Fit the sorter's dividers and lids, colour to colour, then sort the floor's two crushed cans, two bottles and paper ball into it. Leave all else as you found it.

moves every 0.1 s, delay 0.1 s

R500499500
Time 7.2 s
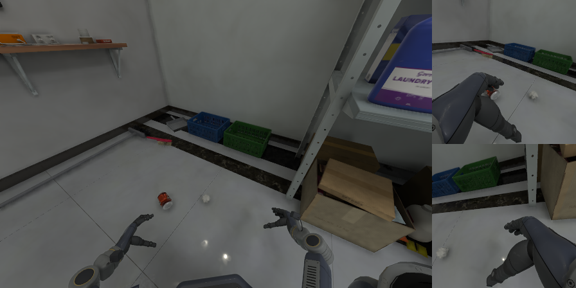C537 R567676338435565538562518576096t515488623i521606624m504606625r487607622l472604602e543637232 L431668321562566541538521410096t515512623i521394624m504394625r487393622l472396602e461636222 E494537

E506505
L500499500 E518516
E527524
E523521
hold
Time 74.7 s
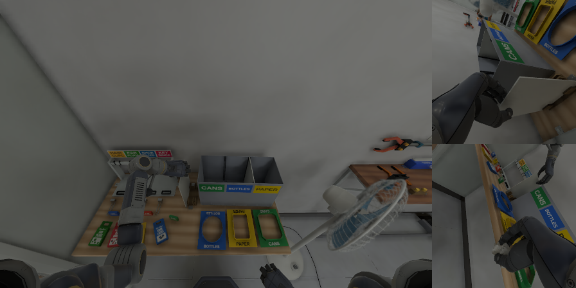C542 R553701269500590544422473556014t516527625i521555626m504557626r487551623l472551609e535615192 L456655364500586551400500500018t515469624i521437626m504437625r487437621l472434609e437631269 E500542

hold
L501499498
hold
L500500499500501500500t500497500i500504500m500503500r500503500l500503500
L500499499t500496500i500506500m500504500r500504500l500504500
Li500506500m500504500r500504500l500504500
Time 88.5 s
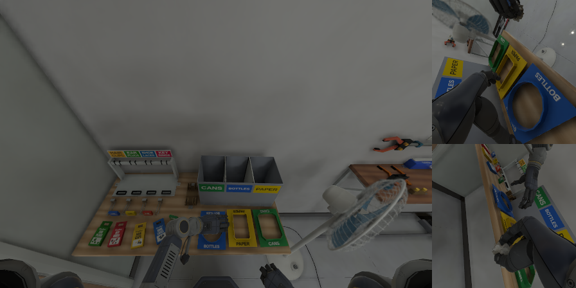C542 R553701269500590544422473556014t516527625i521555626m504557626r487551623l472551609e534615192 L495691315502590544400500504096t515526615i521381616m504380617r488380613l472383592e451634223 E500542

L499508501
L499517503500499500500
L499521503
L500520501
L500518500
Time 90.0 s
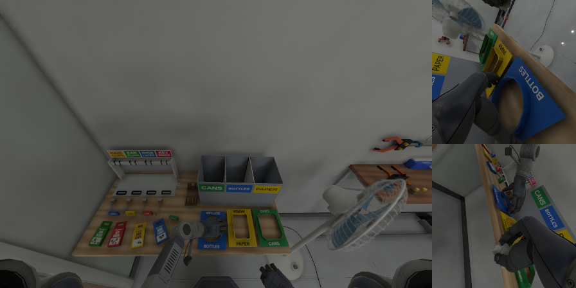C542 R553701269500590544422473556014t516527625i521555626m504557626r487551623l472551609e534615192 L495706316501590544400500503096t515523617i521384619m504383619r488384616l472387596e450635228 E500542

Lt500498501i500507504m500505503r500506503l500505504
Lt500498501i500506503m500506503l500505504
Lt500497501i500501500m500505503r500505503l500506504
Lt500497502m500505503r500504502l500506504
Lt500495503m500505502r500504502
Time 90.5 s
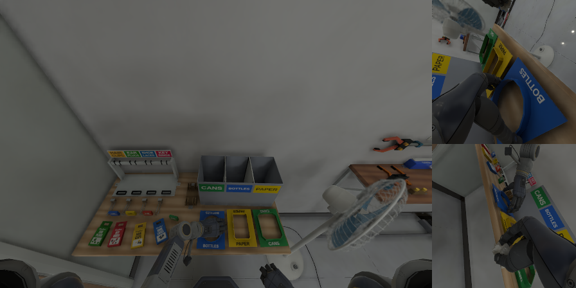C542 R553701269500590544422473556014t516527625i521555626m504557626r487551623l472551609e534615193 L495706316502590544400500503096t515519619i521391622m504391624r488391621l472395602e450635227 E500542

L500500500m500505501r500505501
Lt500496501i500502501m500501500r500503500
Lt501489503i500505502m500504501l500499500
Lt501481504i500509503m500506501
Lt500480504i500510503m500508501
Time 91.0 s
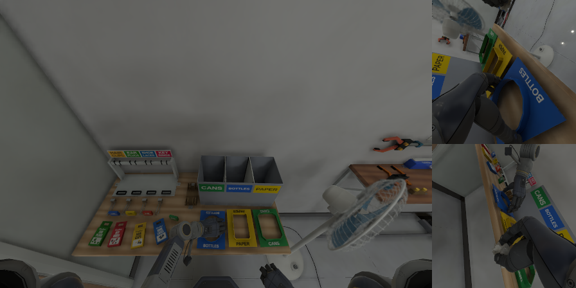C542 R553701269500590544422473556014t516527625i521555626m504557626r487551623l472551609e534615193 L495706316501590544400500503096t515516621i521390622m504392625r488396621l472398604e450635228 E500542

Lt500481504i500512504m500510502r499501500l500499500
Lm500512502
Lt500484503
Lr500501500
hold
L500499499
L500489498
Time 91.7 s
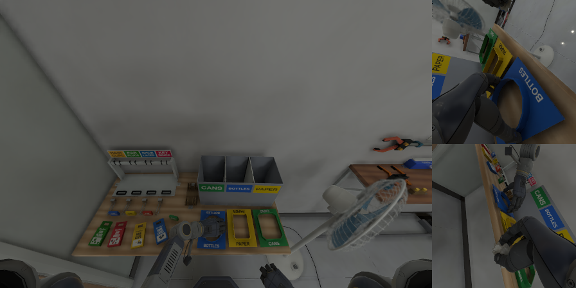C542 R553701269500590544422473556014t516527625i521555626m504557626r487551623l472551609e534615193 L495706316501590544400500503096t515513622i521390622m504391625r487397621l472398604e450635227 E500542

L501477497
L504465495e507497488
L508457494e506497489
L516454495e500498495
L524455496e495501503
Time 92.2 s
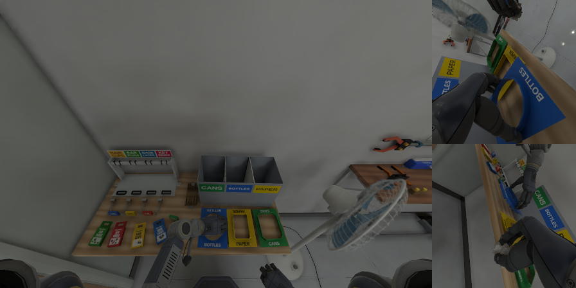C542 R553701269500590544422473556014t516527625i521555626m504557626r487551623l472551609e534615192 L497691314501590544400500503096t516513622i521390622m504391625r487397621l472398604e452634222 E500542

L526455497t497485503i500513504e493503510
L526455497e491504517
L527455497e489505525
L527455497e487505535
L526455496
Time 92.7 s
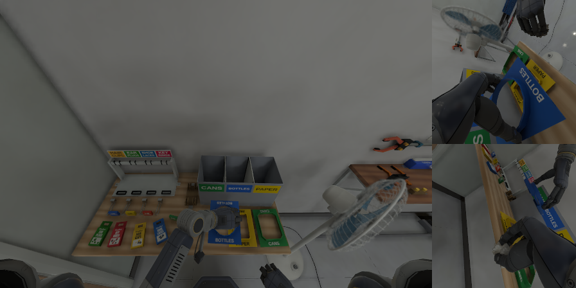C542 R553701269500590544422473556014t516527625i521555626m504557626r487551623l472551609e534615192 L511666312501590544400500503096t515514622i521390622m504391625r487397621l472398604e447636229 E500542

L526456497
L526457503499500500500e492495568
L525460511e497488574
L518473527
L511487542
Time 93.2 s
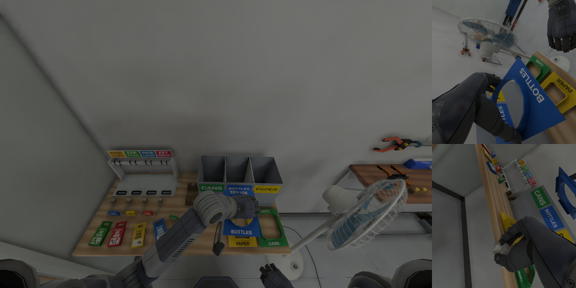C542 R553701269500590544422473556014t516527625i521555626m504557626r487551623l472551609e534615192 L527641315501590544400499503096t514514622i521391622m504391625r487397621l472398604e443632268 E500542

L506497550t500484503i499512503m501512501
L502502551
L500504551
L500504551
L501504550
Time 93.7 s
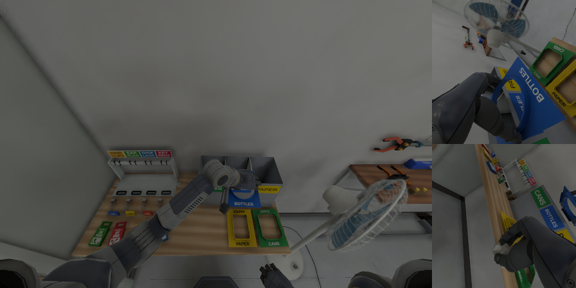C542 R553701269500590544422473556014t516527625i521555626m504557626r487551623l472551609e534615192 L530641343501590543400499503096t515514622i521391622m504391625r487397621l472398604e446623286 E500542

L501504548
L501503541
L500503533t498486502i499513504m501513502
L499502526
L499501519
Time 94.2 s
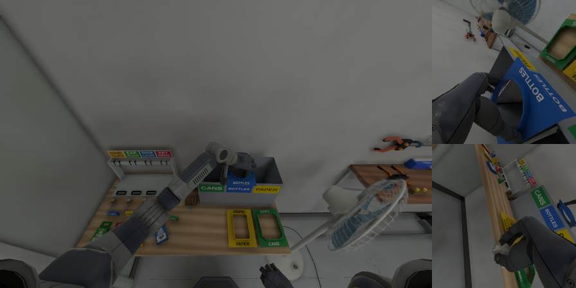C542 R553701269500590544422473556014t516527625i521555626m504557626r487551623l472551609e534615192 L530643364501590543400500503096t516513622i521390622m504391625r487397621l472398604e450615295 E500542

L500500510
hold
hold
Lt498488502i499515504m500515502
hold
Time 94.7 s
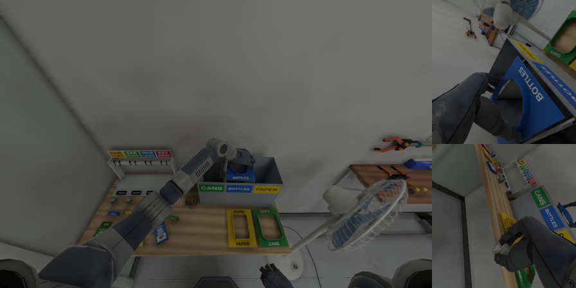C542 R553701269500590544422473556014t516527625i521555626m504557626r487551623l472551609e534615192 L531643370501590543400500503096t516513623i521390622m505390625r487397621l472398604e452612298 E500542

L499500499
hold
hold
hold
hold
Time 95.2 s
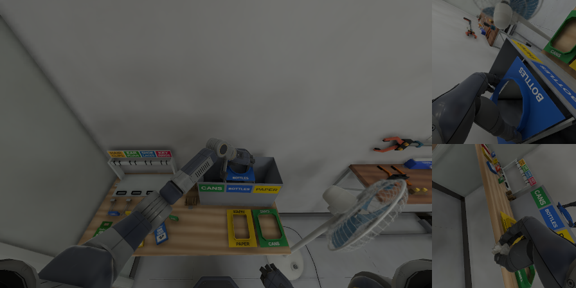C542 R553701269500590544422473556014t516527625i521555626m504557626r487551623l472551609e534615192 L531643370501590543400500503096t515513622i521391622m504391625r487397621l472398604e452612298 E500542

hold
hold
L498501497501500500500
L497504496502499501500
L498506497
L499506498
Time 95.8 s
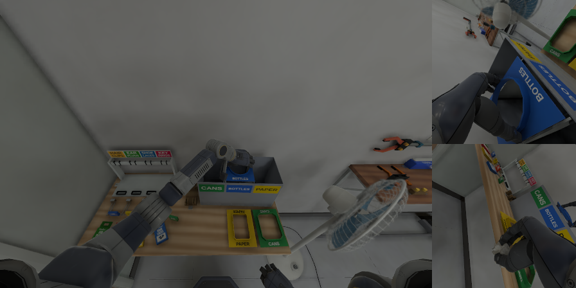C542 R553701269500590544422473556014t516527625i521555626m504557626r487551623l472551609e534615192 L530644369500590545400499502096t515513622i521391622m504391625r487397621l472398604e451613297 E500542

L499506498
L499506499
L499506499
L500506499
hold
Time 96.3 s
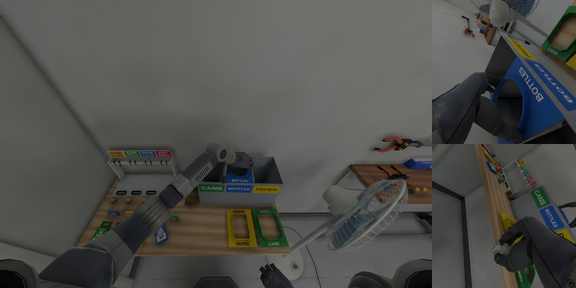C542 R553701269500590544422473556014t516527625i521555626m504557626r487551623l472551609e534615192 L530648369500589545400499502096t515514622i521391622m504391625r487397621l472398604e451614296 E500542

hold
hold
L499504499
Lt499493502i500508503m501508502
L499503499t500499500i500501500m500501500
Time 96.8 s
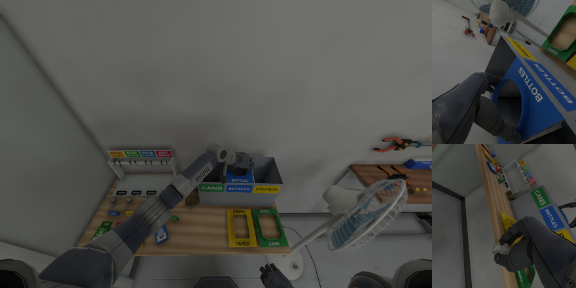C542 R553701269500590544422473556014t516527625i521555626m504557626r487551623l472551609e535615193 L530648370500589545400499502096t515514622i520391622m504391625r487397621l472398604e451614296 E500542

Lt500501500i500499499m500499499r500498500l500499499
L499502499500500501500t500502499i500497498m500497498r500497500l500497498
L499501499t500502500i500496498m500496498r500495500l500495497
Lt501504498i501493495m500494496r500491497l500492495
L500499499t501512493i501485488m500490492r501487493l500490493
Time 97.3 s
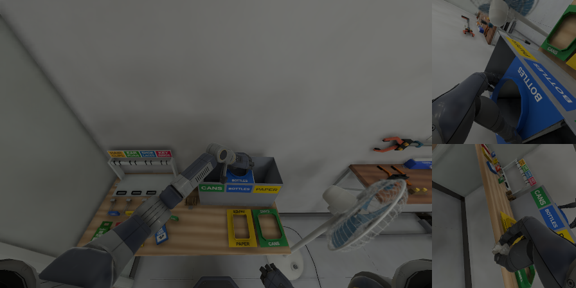C542 R553701269500590544422473556014t516527625i521555626m504557626r487551623l472551609e535615192 L530649369500589545400499502096t514518621i520387620m503387623r487393621l472394601e451614296 E500542

Lt502511493i502485488m501493494
L500492499t500506495i501493495r500491494l500494495
L499482498t499500499i500502503m501500500r500496497
L499476490t499498500i500507506m500501500l500498498
L500477475i500507505
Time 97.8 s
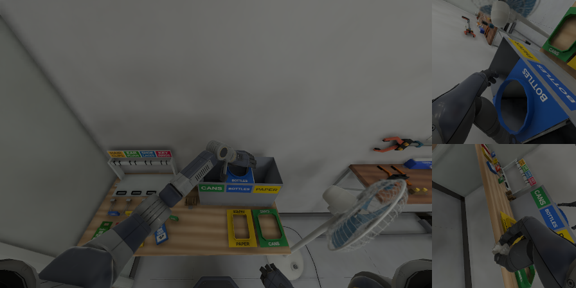C542 R553701269500590544422473556014t516527625i521555626m504557626r487551623l472551609e534615192 L530644369499589545400498502096t515527615i521375611m504379617r488379613l472384593e451613296 E500542

L501484460i500504503e490512489
L500493451499499500500
L500498447
L501500446
L502503446
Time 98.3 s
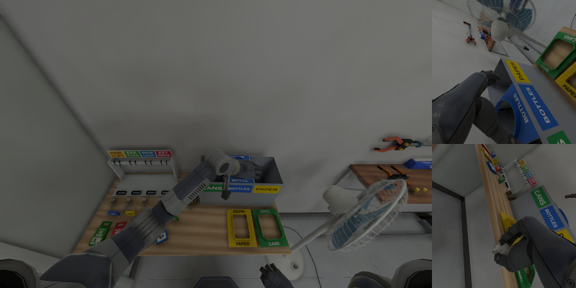C542 R553701269500590544422473556014t516527625i521555626m504557626r487551623l472551609e534615192 L530638345499589545400499501096t515526615i521380616m504380617r488379613l472385594e446621289 E500542

L501508447
L501517452
L502529460
L502540471499500500500
L501547484
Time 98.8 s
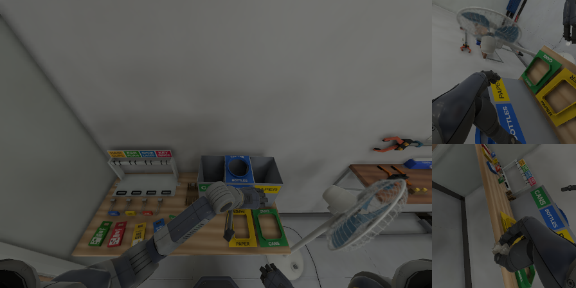C542 R553701269500590544422473556014t516527625i521555626m504557626r487551623l472551609e534615192 L531648320499590544400499501096t515526615i521381616m504380617r488379613l472385594e444632270 E500542

L501552493
L501553497500500499500
L501552499
L501550500
L500545499
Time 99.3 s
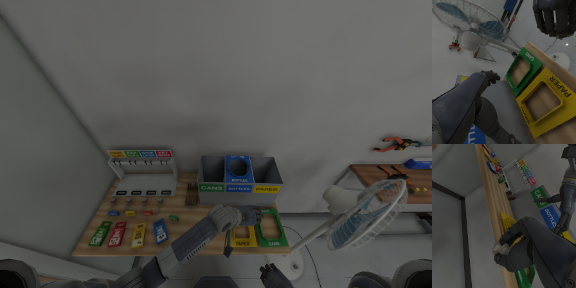C542 R553701269500590544422473556014t516527625i521555626m504557626r487551623l472551609e534615192 L532677317500590544400499501096t515526615i521381616m504380617r488379613l472385594e443636254 E500542

L500538499
L500526499
L500511499
L500502499
hold
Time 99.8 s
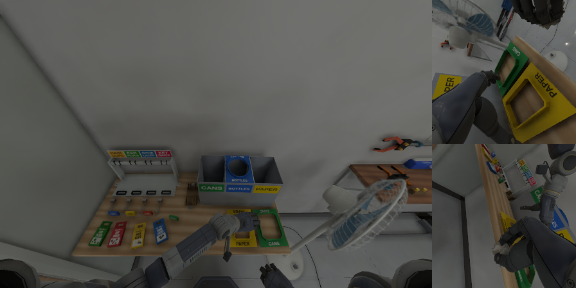C542 R553701269500590544422473556014t516527625i521555626m504557626r487551623l472551609e534615192 L532692317500590544400500501096t515526615i521381616m504380617r488379613l472385594e443636254 E500542

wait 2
L500511502500499500500t500496503i500507505m500506505r500506504l500506505
L501522503500498500500t500489507i500512508m500511508r500511508l500511508
L501524502t500489507i500513508m500512508r500511507l500511508
L500521501t500491505i500508504m500507503r500511505
L499517500t500495503i500506503m500507502r500506502
